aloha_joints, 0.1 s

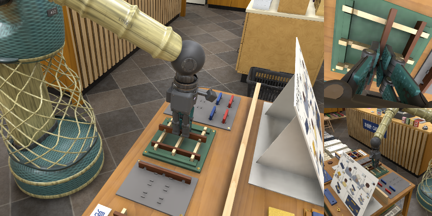R joints 116 30 32 74 -51 -59 23, 901 -333 54, 0 0 -100, -2 -100 0, 7. Torso joints 598. Camera 1062 -937 575, -28 76 -58, 93 36 2
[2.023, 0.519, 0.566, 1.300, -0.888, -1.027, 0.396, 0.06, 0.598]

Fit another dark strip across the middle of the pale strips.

[2.009, 0.516, 0.562, 1.296, -0.889, -1.014, 0.395, 0.00, 0.598]
